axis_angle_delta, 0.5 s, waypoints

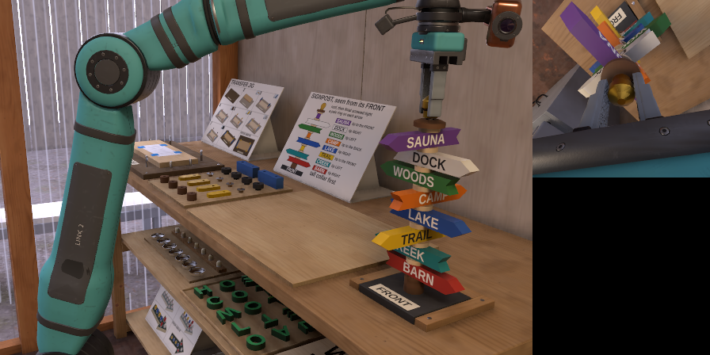R 544 -436 1168, 0 0 -100, 56 83 0, 29. Camera -241 -982 1288, 61 75 -26, 78 -62 1

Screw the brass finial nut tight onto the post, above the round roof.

position: 0.0 0.0 -0.1; rotation: 0.00 0.00 -1.00 68.1; gripper: 0.0
